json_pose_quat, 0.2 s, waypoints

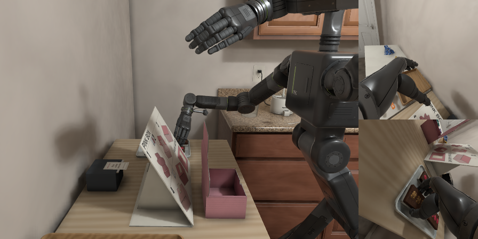R 522 -303 26, 36 2 -93, -8 100 0, 56, tips 15 11 125, 21 82 126, 4 82 126, -12 80 122, -28 82 109. L 479 359 532, 78 -14 -61, -25 -96 -10, 96, tips 15 12 123, 21 -106 124, 4 -106 125, -13 -107 122, -28 -104 102. Base. Camera 513 993 540, 1 -96 -29, -100 -1 0
{"right": {"position": [0.522, -0.303, 0.026], "rotation": [0.183, -0.040, 0.982, 0.005], "gripper": 0.056, "thumb": [0.015, 0.011, 0.125], "index": [0.021, 0.082, 0.126], "middle": [0.004, 0.082, 0.126], "ring": [-0.012, 0.080, 0.122], "little": [-0.028, 0.082, 0.109]}, "left": {"position": [0.479, 0.359, 0.532], "rotation": [0.012, 0.886, -0.138, 0.442], "gripper": 0.096, "thumb": [0.015, 0.012, 0.123], "index": [0.021, -0.106, 0.124], "middle": [0.004, -0.106, 0.125], "ring": [-0.013, -0.107, 0.122], "little": [-0.028, -0.104, 0.102]}, "base": [0.000, 0.000, 0.000]}

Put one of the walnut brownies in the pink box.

{"right": {"rotation": [0.182, -0.038, 0.983, 0.007], "gripper": 0.037, "thumb": [0.016, 0.025, 0.123], "index": [0.021, 0.075, 0.125], "middle": [0.004, 0.077, 0.124], "ring": [-0.012, 0.075, 0.122], "little": [-0.028, 0.078, 0.109]}, "left": {"position": [0.479, 0.360, 0.532], "rotation": [0.011, 0.886, -0.137, 0.443]}, "base": [0.000, 0.001, 0.000]}
